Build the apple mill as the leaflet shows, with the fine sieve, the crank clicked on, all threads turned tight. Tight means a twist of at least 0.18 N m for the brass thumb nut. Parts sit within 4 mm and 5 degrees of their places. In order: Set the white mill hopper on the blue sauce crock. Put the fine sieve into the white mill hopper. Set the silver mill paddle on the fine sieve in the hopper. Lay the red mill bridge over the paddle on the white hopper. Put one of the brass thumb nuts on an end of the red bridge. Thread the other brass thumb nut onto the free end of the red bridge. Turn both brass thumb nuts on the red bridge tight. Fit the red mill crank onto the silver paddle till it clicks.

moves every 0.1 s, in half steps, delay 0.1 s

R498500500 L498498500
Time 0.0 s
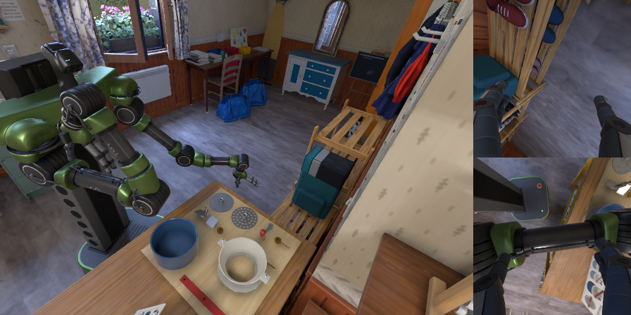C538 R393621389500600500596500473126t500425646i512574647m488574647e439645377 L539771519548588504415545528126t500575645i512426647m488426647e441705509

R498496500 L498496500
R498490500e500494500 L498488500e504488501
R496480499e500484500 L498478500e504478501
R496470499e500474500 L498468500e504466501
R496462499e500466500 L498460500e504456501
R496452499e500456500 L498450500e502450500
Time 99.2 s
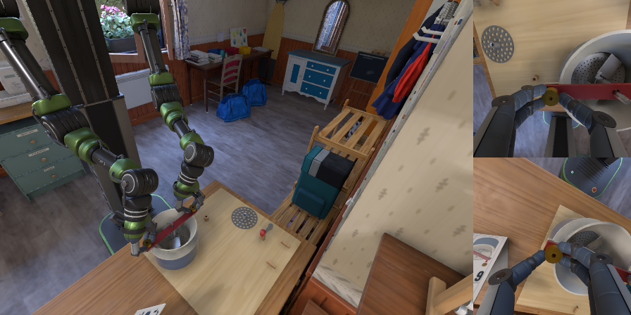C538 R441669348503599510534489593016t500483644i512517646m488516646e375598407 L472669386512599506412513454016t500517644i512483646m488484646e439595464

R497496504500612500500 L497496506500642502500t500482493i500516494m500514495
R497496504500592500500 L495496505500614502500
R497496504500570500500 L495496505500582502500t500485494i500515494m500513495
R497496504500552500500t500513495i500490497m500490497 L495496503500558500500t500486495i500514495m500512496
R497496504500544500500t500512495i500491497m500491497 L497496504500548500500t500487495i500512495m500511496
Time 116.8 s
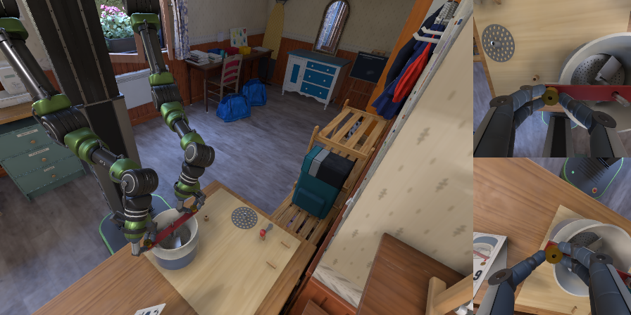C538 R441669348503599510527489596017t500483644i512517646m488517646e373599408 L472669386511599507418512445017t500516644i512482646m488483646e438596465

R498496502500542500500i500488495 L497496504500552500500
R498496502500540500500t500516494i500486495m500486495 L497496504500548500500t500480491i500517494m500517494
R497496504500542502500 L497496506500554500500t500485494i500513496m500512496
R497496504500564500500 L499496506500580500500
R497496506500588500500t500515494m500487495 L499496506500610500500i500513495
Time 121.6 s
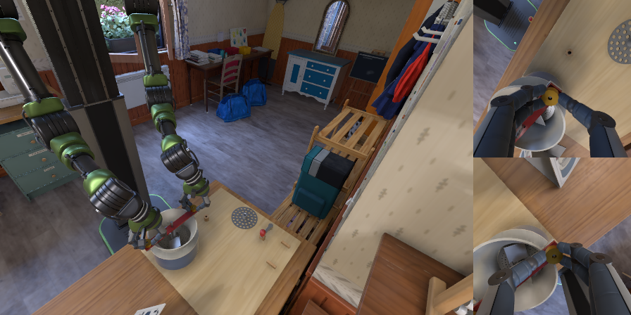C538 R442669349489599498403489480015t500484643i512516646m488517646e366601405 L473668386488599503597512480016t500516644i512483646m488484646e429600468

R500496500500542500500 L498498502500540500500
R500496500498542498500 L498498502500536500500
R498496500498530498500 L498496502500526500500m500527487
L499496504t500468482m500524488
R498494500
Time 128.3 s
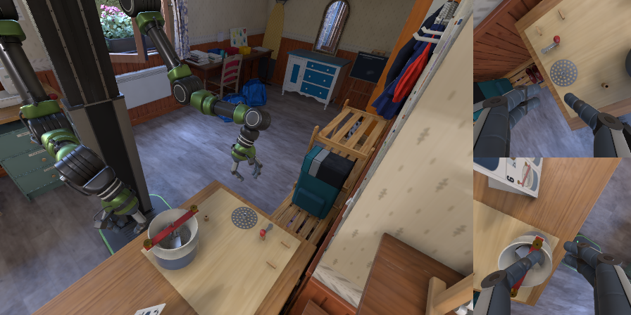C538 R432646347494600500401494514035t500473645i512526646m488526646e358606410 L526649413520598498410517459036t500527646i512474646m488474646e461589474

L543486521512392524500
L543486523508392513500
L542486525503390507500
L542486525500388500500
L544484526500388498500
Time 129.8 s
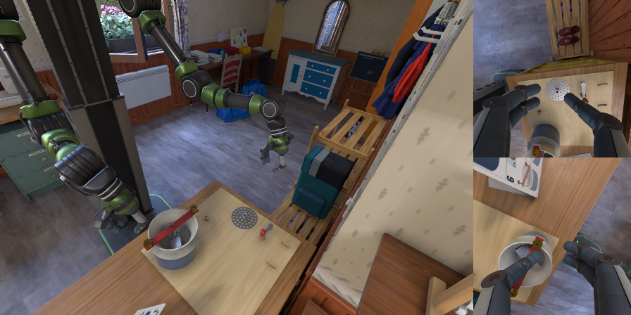C538 R432646347494600500401494514035t500473645i512526646m488526646e358606410 L547644424492599510558512420036t500527646i512474646m488474646e467587478

hold
hold
R498500500
R498502500 L496500501
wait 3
B501500499
B507501494
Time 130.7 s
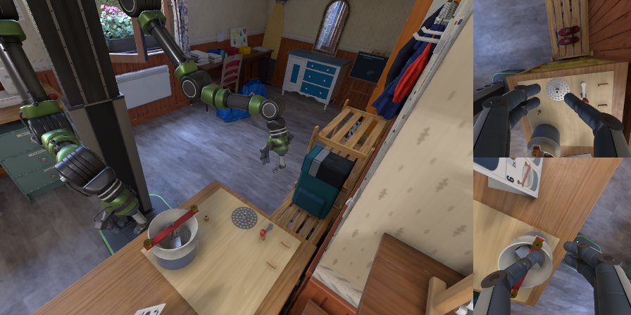C538 R432646347494600500401494514035t500473645i512526646m488526646e358606409 L547644424492599510558513420036t500527646i512474646m488474646e467587478

L498498500 B518504485
B529506476
L505504493502500500500 B535506471
B535506471
B528505477
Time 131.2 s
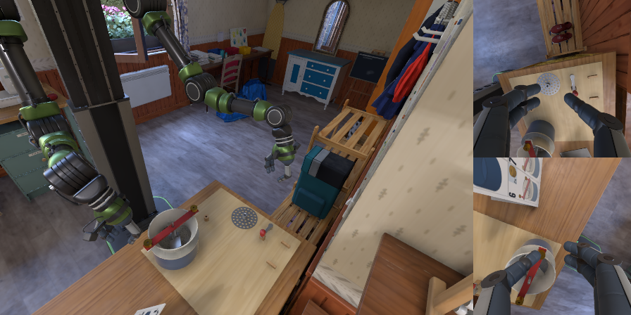C538 R432646334494600501403494522035t500473645i512526646m488526646e363606401 L552644402493599511552513416036t500527646i512474646m488474646e478586460

B516503486
hold
hold
hold
hold
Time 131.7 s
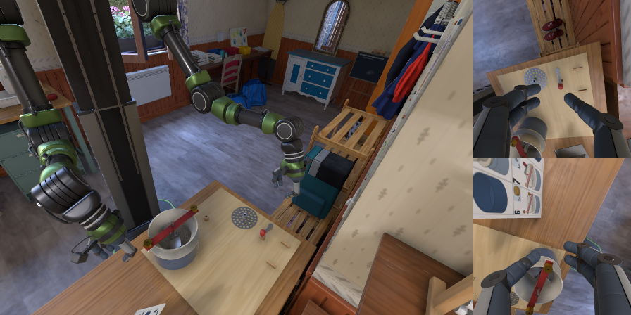C538 R430645329494600501403494525035t500473645i512526646m488526646e363606399 L553643393494599511549513414036t500527646i512474646m488474646e479588456

hold
hold
hold
hold
hold
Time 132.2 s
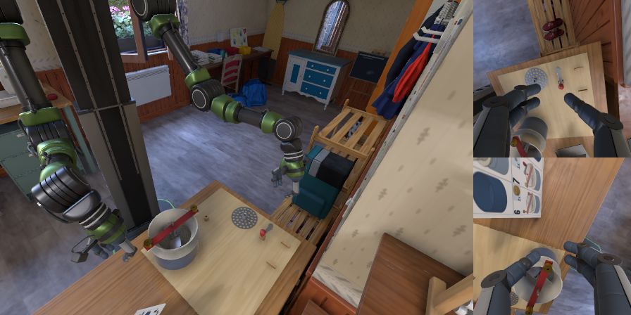C538 R432647327494600501403494525035t500473645i512526646m488526646e364606398 L554645391493599512549513414036t500527646i512474646m488474646e480587455

hold
hold
hold
R500502498
R500506500e503504496 L500506500e503502496
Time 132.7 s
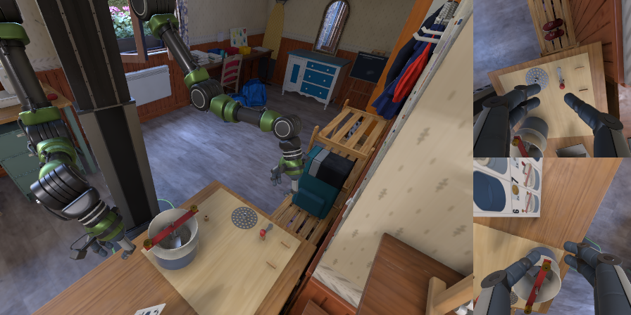C538 R431646328494600501403494525035t500473645i512526646m488526646e364606399 L553644392494599511549513414036t500527646i512474646m488474646e480587455

R498516502e502516498 L498514502e502514498
R495528503e502530498 L495526503e502528498
R495542503e503542496 L495540503e503540496
R498554502e503550496 L498554502e503546496
R498564500e503552496 L498564502e505550497
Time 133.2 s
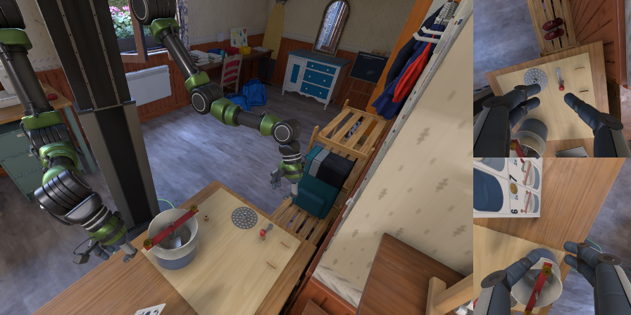C538 R431652328494600501403494525035t500473645i512526646m488526646e364613399 L553649392494599511549513414036t500527646i512474646m488474646e480593455

R500560500e503552496 L498560500e503550496
R498556502e503552496 L498554502e503550496
R498552502e503552496 L498550502e503550496
R497552504e503552496 L497550504e503550496
R498552502e503552496 L498552502e503548496
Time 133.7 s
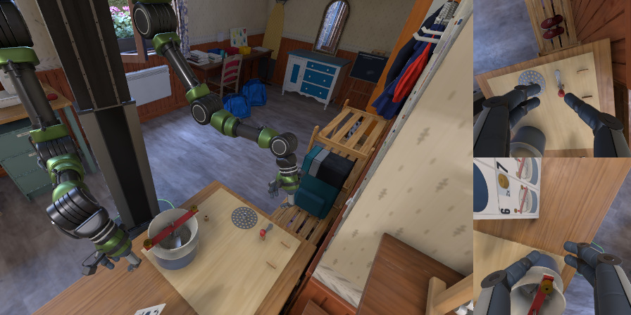C538 R431665328494600501403494525035t500473645i512526646m488526646e364624399 L553662392494599511549513414036t500527646i512474646m488474646e480605455

R498552502e503552496 L498552502e503548496
R498552502e503552496 L498552502e503548496
R498552502e503550496 L498550502e503548496
R498550502e503550496 L498550502e503548496
R498550502e503550496 L498550502e503548496
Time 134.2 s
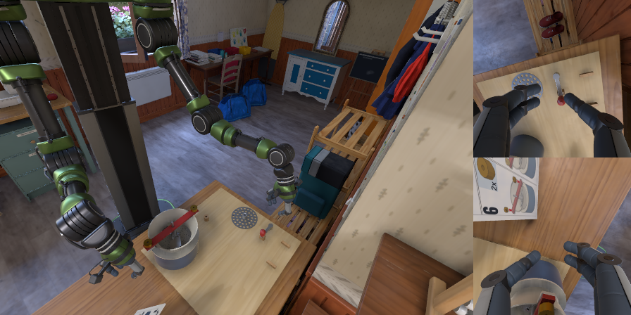C538 R431676328494600501403494525035t500473645i512526646m488526646e364635399 L553674392494599511549513414036t500527646i512474646m488474646e480616455

R498550502e503550496 L498550502e503548496
R498550500e503550496 L498548502e503548496
R498550500e503550496 L498548502e503548496
R498546500e503550494 L498544502e503548496
R498536502e505548495 L498536502e503548496
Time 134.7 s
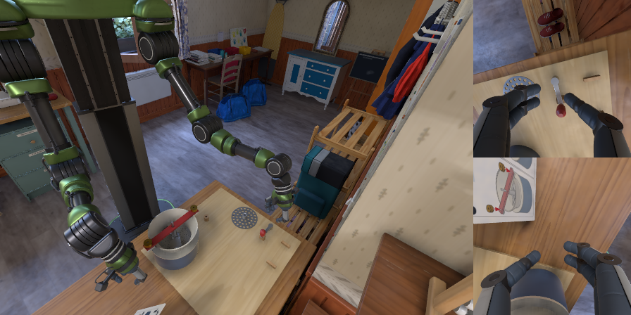C538 R431687328494600501403494525035t500473645i512526646m488526646e364647399 L553685392494599511549513414036t500527646i512474646m488474646e480627455

R498522502e505534495 L498522502e503532496
R500508502
hold
hold
hold
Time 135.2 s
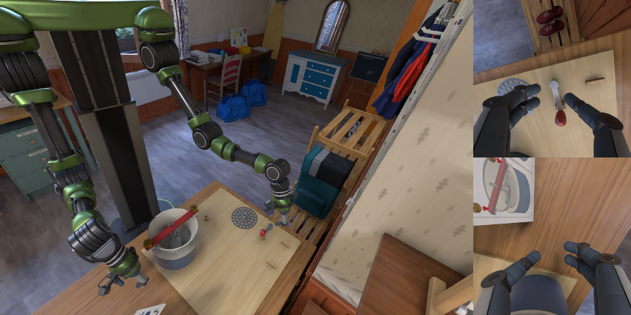C538 R431691328494600501403494525035t500473645i512526646m488526646e364651399 L553689392494599511549513414036t500527646i512474646m488474646e480632455

L498520502t500497500i500503501m500503501
L498542500t500491498i500506499m500506499
L496560501498498500500t500497500i500502500m500502500
L496562501t500490497i500508498m500508498
L498556502t500502501i500499501m500499501
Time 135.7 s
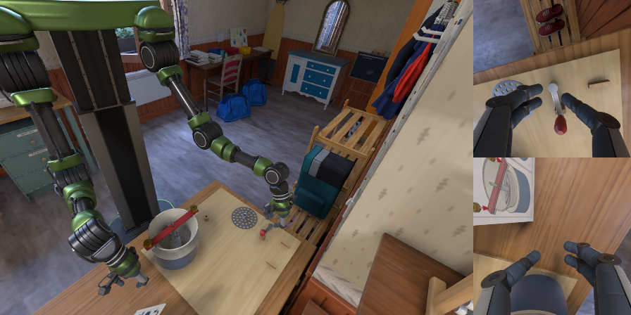C538 R431691328494600501403494525035t500473645i512526646m488526646e364651399 L553696392493599511550513414027t500522645i512478646m488478646e480632455

L498546502
L498528502i500497501
L498514502m500498500
hold
Lt500501500
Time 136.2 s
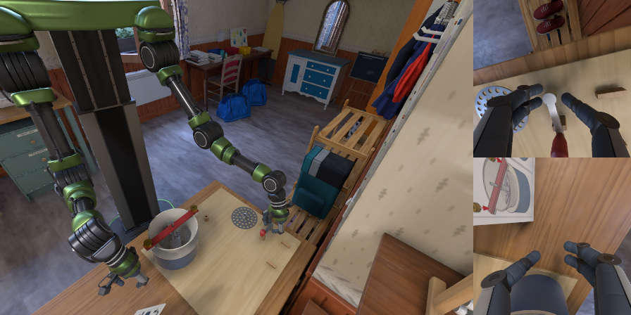C538 R431691328494600501403494525035t500473645i512526646m488526646e364651399 L553704392494599510550512414029t500523646i512478647m488477647e481631454

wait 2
Lt500495500i500505500m500508500
L498498502500502500500m500510500
Lt500495500i500505500m500505500
Lt500495500i500505500m500505500
Lt500495500i500505500
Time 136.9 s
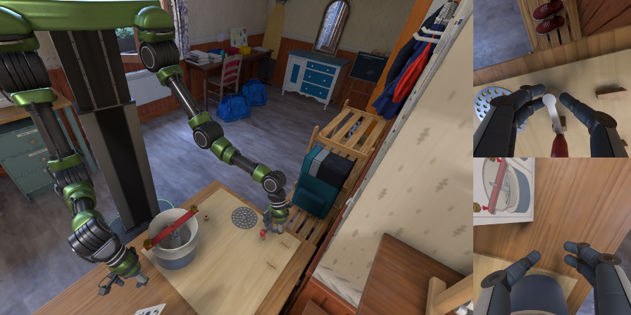C538 R431691328494600501403494525035t500473645i512526646m488526646e364651399 L553704392494599511549512414019t500519646i512482647m488484647e481631454

Lt500494498i500505499m500506499
Lt500485493i500511495m500512495
Lt500482490i500515493m500516493
Lt500484492i500513494m500513494
L498494502i500513495
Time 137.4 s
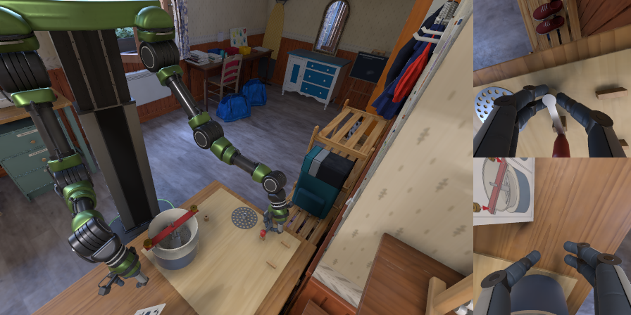C538 R431691328494600501403494525035t500473645i512526646m488526646e364651399 L553704392494599511549512414008t500513643i512486646m488489646e481631454

L498476502t500487495
L496456501
L480444497500502500500t500487494
L459442491500508500500t500486494
L426442483500516500500
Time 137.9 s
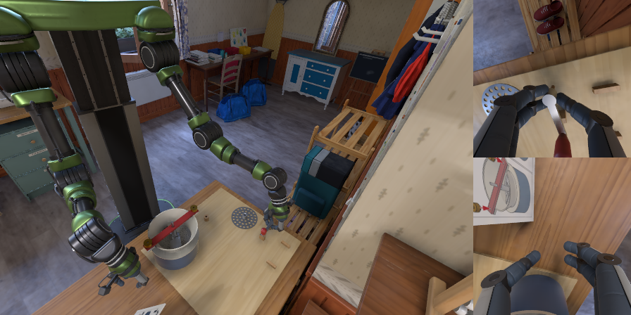C538 R431691328494600501403494525035t500473645i512526646m488526646e364651399 L552697392494599510549512413008t500513644i512486646m488489645e478634455

L397440474500522500500t500483492i500515494m500514494
L370438468500528500500t500481491i500517493m500516493
L354436463500534500500t500479489i500519492m500518492
L344434462502538500500
L340434461502540500500
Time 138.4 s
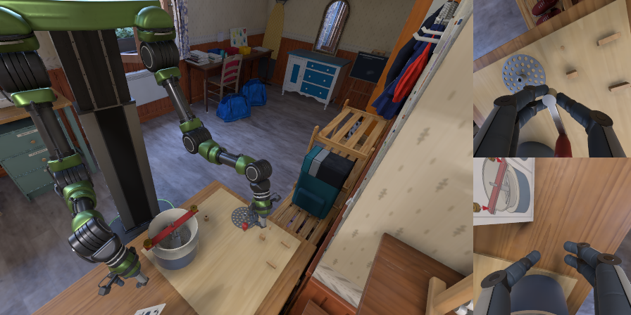C538 R431691328494600501403494525035t500473645i512526646m488526646e364651399 L528684386497599511532511406007t500513643i512487646m488490645e463643458

L339434459502540502500t500480490m500516493
L339436459502542502500
L337434458500544502500
L336434460500546502500t500481491i500518492m500515493
L336436460500546502500
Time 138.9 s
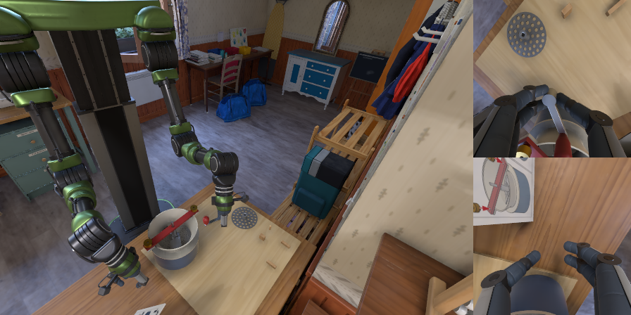C538 R431691328494600501403494525035t500473645i512526646m488526646e364651399 L494671377501599512502512401007t500512643i512487646m488490645e451647456

L340438461502546502500
L350448463502542502500t500482492i500517493
L368460466502538502500
L399482475500528502500
L432498484500520502500t500484493i500515494m500513495
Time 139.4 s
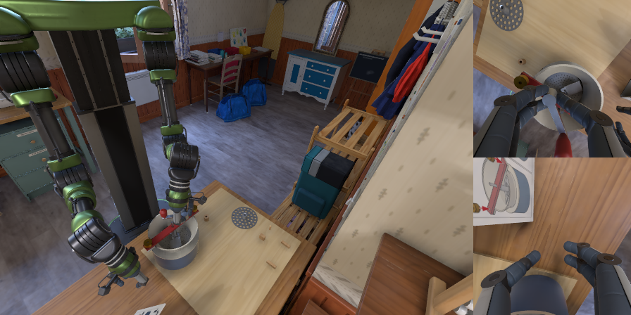C538 R431691328494600501403494525035t500473645i512526646m488526646e364651399 L463660369504599512471513405007t500513644i512487646m488490645e442646450

L463506494t500489496i500511496m500509497
hold
Lt500489496m500509496
Lt500489496i500510496
Lt500490496m500508496
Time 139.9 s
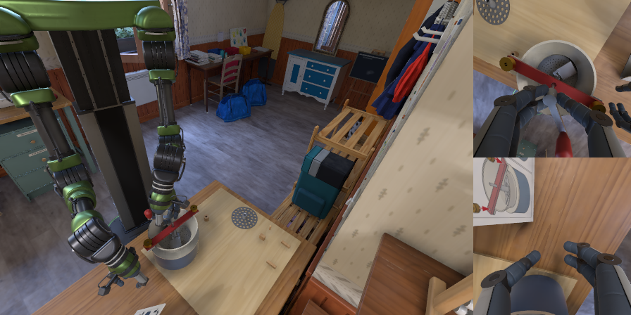C538 R431691328494600501403494525035t500473645i512526646m488526646e364651399 L456661367504599512465512407008t500514644i512487646m488490646e440646450

Li500509497m500507497
Lt500491496
Li500508497
L502500502
L504500503
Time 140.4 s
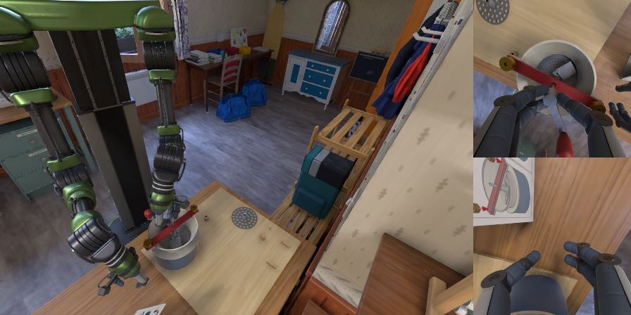C538 R431691328494600501403494525035t500473645i512526646m488526646e364651399 L456661367504599512465512407009t500514644i512487646m488490646e440646450

hold
L502498502t500489496i500510496m500508497
hold
hold
L500498502500500502500
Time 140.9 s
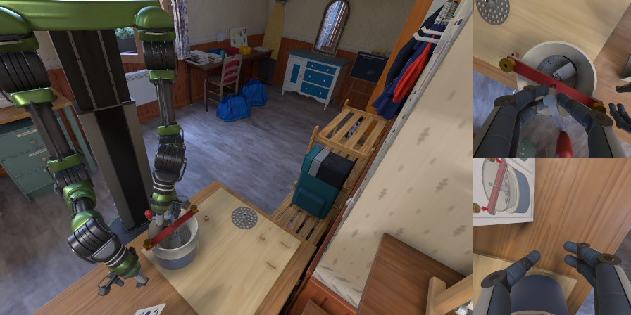C538 R431691328494600501403494525035t500473645i512526646m488526646e364651399 L457661367504599512465512407009t500514644i512487646m488490646e441646450

L500500502499500506500t500490496
L500502502501500508500
L500502502500500510500
L500504500
L500508500
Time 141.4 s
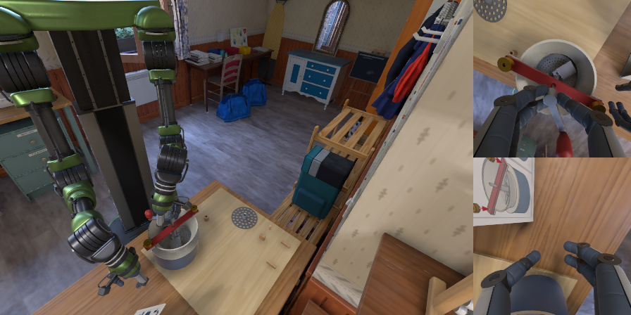C538 R431691328494600501403494525035t500473645i512526646m488526646e364651399 L457661367500599512465511407009t500514644i512487646m488490646e442645450

L498512502i500509497
L498510502
L500506502
L502504502
L503502505t500491497
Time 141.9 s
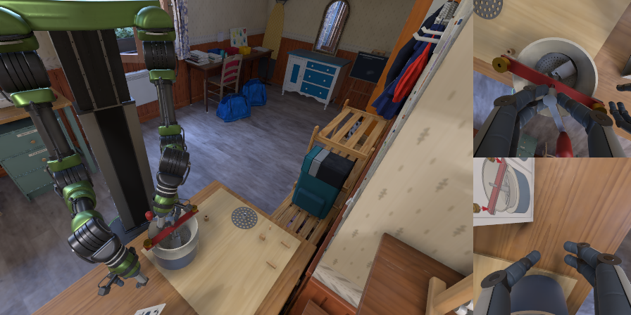C538 R431691328494600501403494525035t500473645i512526646m488526646e364651399 L457663367499599512465511407009t500514644i512487646m488490646e442646450

L501502504m500507497
L499502506
L497506504i500508497
L498510502
L500514502t500489496i500510497m500508497
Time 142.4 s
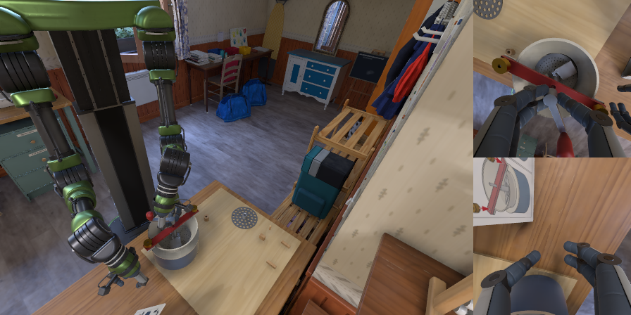C538 R431691328494600501403494525035t500473645i512526646m488526646e364651399 L457664367499599512465510407009t500514645i512487646m488490645e441646451

L500498502t500486494i500511496m500509496
Li500512496
Li500512495m500509496
Lt500486494
hold
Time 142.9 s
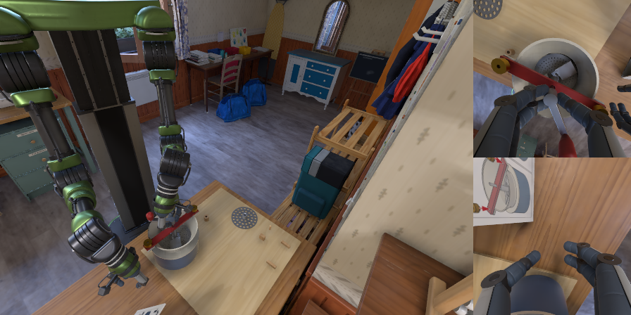C538 R431691328494600501403494525035t500473645i512526646m488526646e364651399 L457664367499599512465511407008t500514644i512487646m488491645e442646450

hold
hold
L500494502496500499500
L497490504492500499500
L497492506488500496500
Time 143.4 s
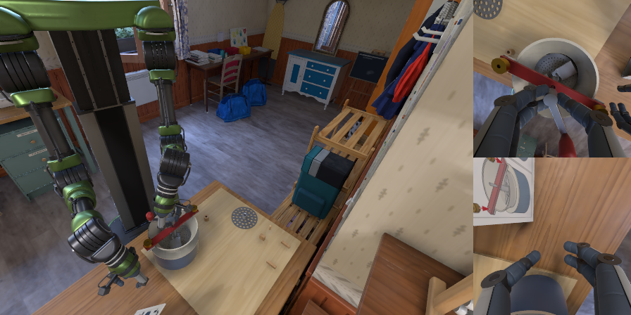C538 R431691328494600501403494525035t500473645i512526646m488526646e364651399 L457664367499599511465510407008t500514644i512487646m488491645e441646451

L495496507487500494500
L495500505489500494500
L496502501
L500504500
L502504500
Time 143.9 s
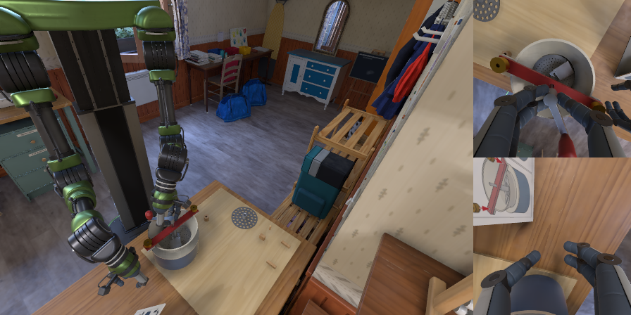C538 R431691328494600501403494525035t500473645i512526646m488526646e364651399 L456663367502600504465504406008t500514644i512487646m488491645e440648455

L504504503
L503502505
L501502506
L497502506t500485493i500513495
L495504503
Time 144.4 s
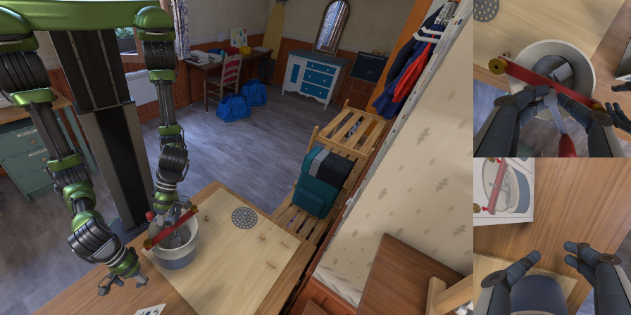C538 R431691328494600501403494525035t500473645i512526646m488526646e364651399 L457664367502600503465504406008t500514644i512487645m488491645e440649455

L496504501t500484493m500510496
L498506500i500514494
L500506500t500484493m500511496
L502510502
L500498502
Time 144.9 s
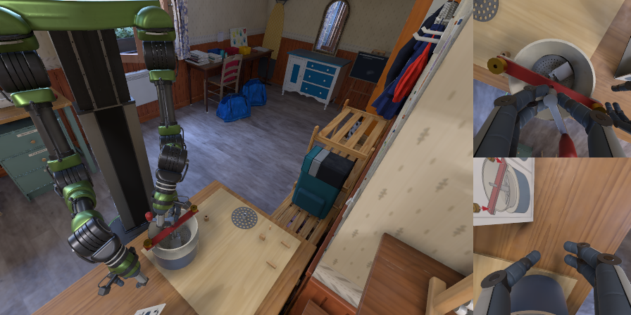C538 R431691328494600501403494525035t500473645i512526646m488526646e364651399 L456664367502600503465504406007t500513644i512487645m488491645e440648455

L500498502
hold
hold
L500500502
hold
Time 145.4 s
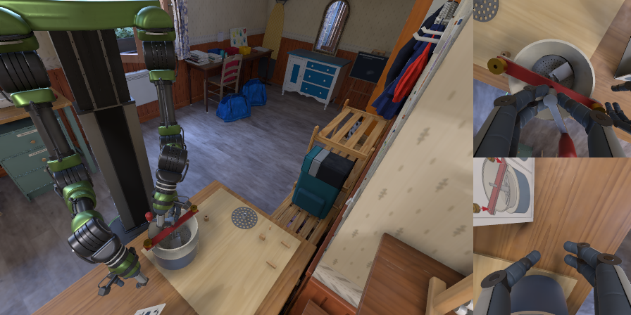C538 R431691328494600501403494525035t500473645i512526646m488526646e364651399 L457664367502600504465504406007t500513644i512487645m488491645e440648455

L502500500
L502496500
L504494503498500502500
L503496505
L503498507
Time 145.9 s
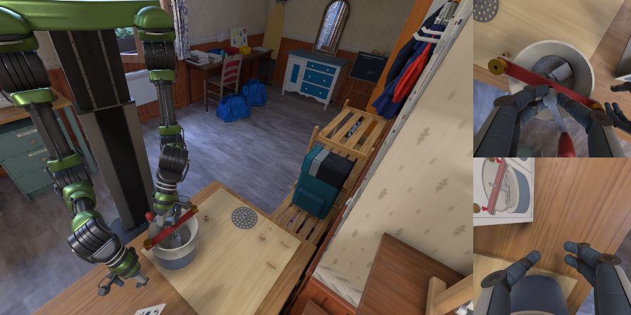C538 R431691328494600501403494525035t500473645i512526646m488526646e364651399 L457664367502600503465503406008t500513644i512487645m488491646e440648455

L497500506t500485493i500513495m500510495
L493500503
L492500499
L496500497
L503500496
